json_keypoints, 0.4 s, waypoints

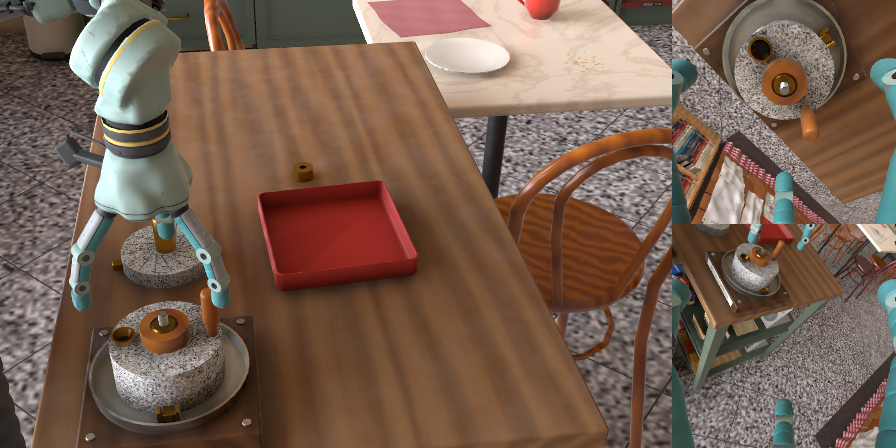R 382 -359 1126, 49 78 -39, 85 -52 1, 142, tips 0 -82 147, 71 41 147, -71 41 147. L 511 -39 1037, 0 0 -100, -17 98 0, 138, tips 0 77 147, 66 -39 146, -67 -38 146. Base. Camera 789 -715 1589, -11 81 -57, 99 14 0
{"right": {"points": [323.3, -452.9, 1173.6, 312.7, -316.7, 1125.6, 450.7, -401.8, 1127.4], "thumb": [0.0, -81.8, 146.7], "index": [70.7, 40.8, 146.7], "middle": [-70.7, 40.8, 146.7]}, "left": {"points": [511.1, -38.7, 1157.3, 497.0, 38.9, 1037.3, 524.4, -116.3, 1037.3], "thumb": [0.0, 77.0, 147.0], "index": [66.2, -38.6, 146.5], "middle": [-66.6, -38.0, 146.5]}, "base": [0.0, 0.0, 0.000]}

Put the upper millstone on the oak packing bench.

{"right": {"points": [323.5, -452.9, 1173.6, 312.8, -316.7, 1125.5, 450.8, -401.8, 1127.2]}, "left": {"points": [510.3, -38.6, 1060.5, 496.1, 39.4, 940.5, 523.7, -116.8, 940.5], "thumb": [0.0, 76.9, 147.0], "index": [66.6, -38.7, 146.4], "middle": [-67.0, -38.1, 146.3]}, "base": [0.1, 0.1, 0.000]}
